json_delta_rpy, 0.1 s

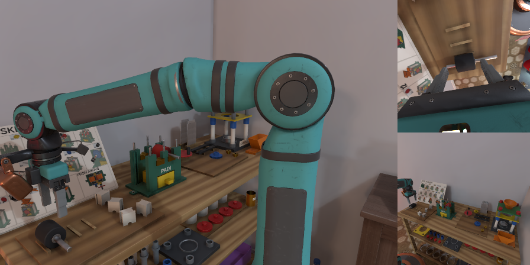R 538 252 107, 0 -1 -100, -100 -8 0, 76. Base. Camera -149 453 464, 66 -70 -26, -73 -69 0

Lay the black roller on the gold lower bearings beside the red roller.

{"arm": {"position": {"x": -0.4, "y": 1.6, "z": 0.0}}}
